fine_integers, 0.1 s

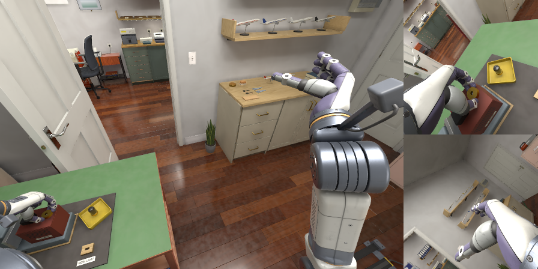R 539 -67 665, 73 66 17, 63 -75 20, 96, tips 15 -12 123, 21 106 124, 4 106 125, -13 107 122, -28 104 102. L 236 667 157, -1 1 -100, -99 -14 0, 22, tips 14 -29 124, 24 -65 125, 6 -65 125, -10 -41 57, -21 -41 52. Base. Camera 131 26 778, 74 23 -63, 30 -96 0
53938,-6746,66525,-15979,-8173,-20626,9600,1493,-1203,12306,2112,10566,12424,394,10634,12532,-1255,10669,12162,-2814,10437,10222,23640,66682,15734,-23732,20541,157,2165,1375,-2861,12384,2439,-6542,12475,614,-6510,12469,-953,-4147,5663,-2147,-4063,5179,0,0,0

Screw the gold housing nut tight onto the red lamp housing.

54015,-6826,66480,-15986,-8158,-20624,9600,1492,-1200,12307,2113,10563,12425,393,10631,12533,-1256,10666,12164,-2815,10435,10224,23657,66562,15760,-17845,25846,26,667,1636,-4599,11800,2266,-5587,12194,605,-5573,12096,-1054,-4237,5581,-2142,-4148,5087,-10,8,1
